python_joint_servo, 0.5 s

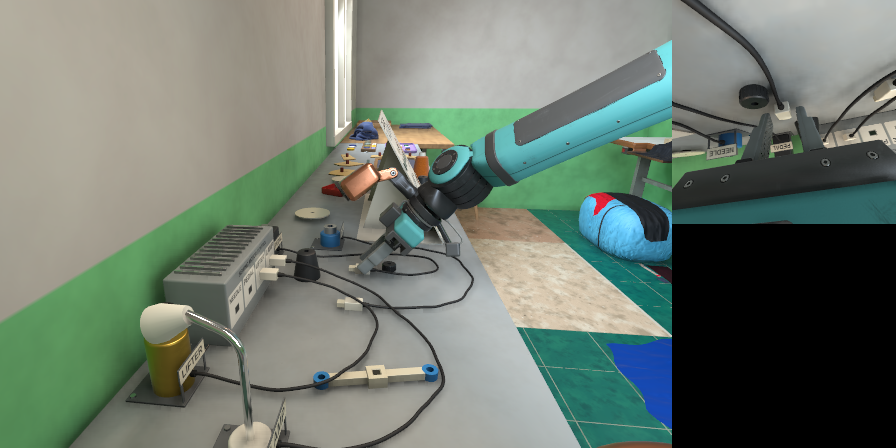R joints 44 -6 128 48 28 -67, 549 -364 23, 66 -16 -73, 23 97 0, 32. Camera 651 297 325, -7 -94 -32, -100 7 0
arm.servo_j([0.767, -0.112, 2.232, 0.832, 0.484, -1.177])
arm.gripper.move(0.032)

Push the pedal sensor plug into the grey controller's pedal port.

arm.servo_j([0.766, -0.103, 2.237, 0.849, 0.475, -1.196])
arm.gripper.move(0.000)
